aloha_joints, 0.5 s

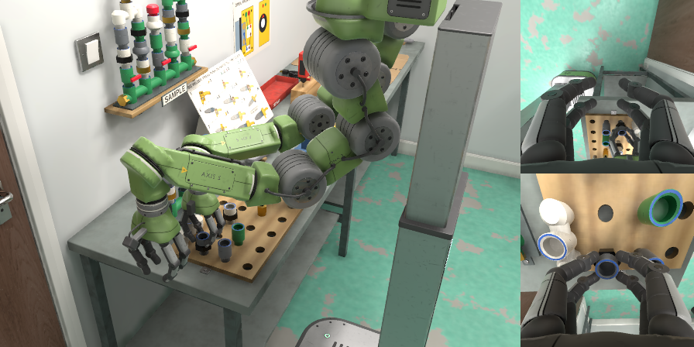R joints -49 21 26 43 145 109 14, 420 189 56, 0 0 -100, -100 0 0, 22, tips 18 -18 147, 18 20 146, -18 21 147, -18 -20 147. L joints 43 -25 72 67 62 -150 -161, 352 451 186, 0 0 -100, 100 0 0, 31, tips 18 24 146, 18 -24 146, -18 -24 146, -18 24 147. Torso joints 779. Base. Camera -179 1073 904, 37 -76 -53, -90 -44 0
[0.750, -0.440, 1.249, 1.177, 1.077, -2.620, -2.811, 0.25, 0.018, 0.024, 0.146, 0.018, -0.024, 0.146, -0.018, -0.024, 0.146, -0.018, 0.024, 0.147, -0.850, 0.366, 0.455, 0.746, 2.531, 1.902, 0.240, 0.18, 0.018, -0.018, 0.147, 0.018, 0.020, 0.146, -0.018, 0.021, 0.147, -0.018, -0.020, 0.147, 0.779, 0.000, 0.000, 0.000]

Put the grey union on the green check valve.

[0.750, -0.440, 1.249, 1.177, 1.077, -2.620, -2.811, 0.25, 0.018, 0.023, 0.146, 0.018, -0.024, 0.146, -0.018, -0.024, 0.146, -0.018, 0.025, 0.147, -0.849, 0.371, 0.442, 0.741, 2.540, 1.882, 0.249, 0.00, 0.018, -0.010, 0.145, 0.018, 0.012, 0.145, -0.018, 0.011, 0.145, -0.018, -0.011, 0.145, 0.779, 0.000, 0.000, 0.000]
